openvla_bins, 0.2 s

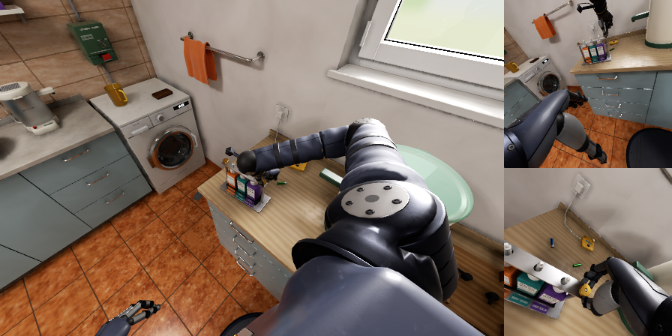R 48 53 777, 0 68 73, 66 -55 51, 18, tips 8 29 124, 24 63 125, 6 62 124, -10 43 56, -22 42 51. L -262 416 477, 33 59 74, -7 80 -60, 96, tips 15 12 123, 21 -106 124, 4 -106 125, -13 -107 122, -28 -104 102. Base. Head -44 47. Camera 778, 0 -68 -73

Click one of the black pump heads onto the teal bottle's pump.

128 128 128 128 128 128 70 129 123 128 128 132 128 128 133 128 128 127 129 128 128 128 128 128 128 128 128 128 255 128 128 128 128 128 128 128 128 128 128 128 128 128 128 128 128 128 128 128 128
